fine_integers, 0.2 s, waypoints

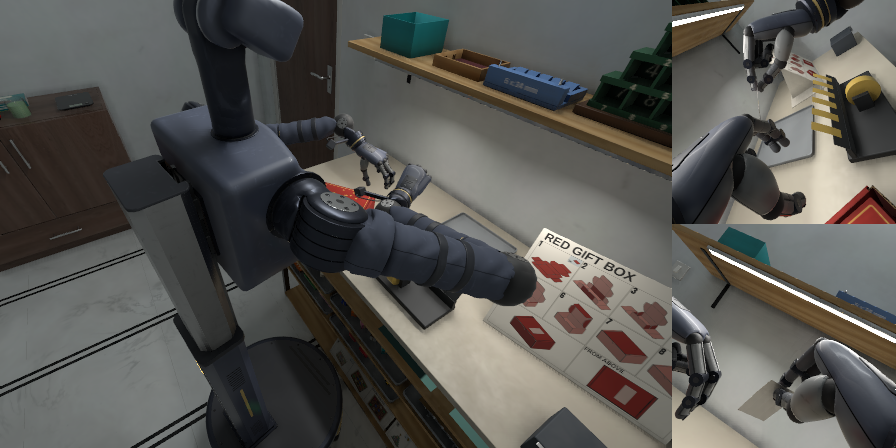R 549 -68 267, 78 26 -57, 57 9 82, 0, tips 16 43 122, 17 52 125, 6 45 63, -10 43 56, -22 41 51. L 539 60 189, 6 -30 -95, -20 93 -31, 60, tips 15 -10 124, 24 -84 125, 6 -85 125, -10 -40 66, -21 -40 59. Base. Camera -175 -499 807, 51 54 -67, 74 -67 2
54873,-6770,26694,15056,18803,10548,0,1551,4326,12248,1660,5213,12470,628,4480,6296,-1002,4322,5579,-2172,4133,5082,53888,5989,18862,-3206,30575,-4875,5979,1483,-959,12431,2350,-8407,12534,622,-8469,12522,-964,-4015,6637,-2093,-3954,5944,0,0,0

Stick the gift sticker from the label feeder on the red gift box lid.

54854,-6837,26700,15055,18801,10560,8,1909,6171,11427,2201,2715,11106,625,4476,6315,-1033,4266,5599,-2120,4094,5150,53871,5927,18870,-3202,30575,-4851,5968,1493,-997,12427,2350,-8393,12542,626,-8450,12519,-972,-3950,6585,-2159,-3953,5956,-2,0,680
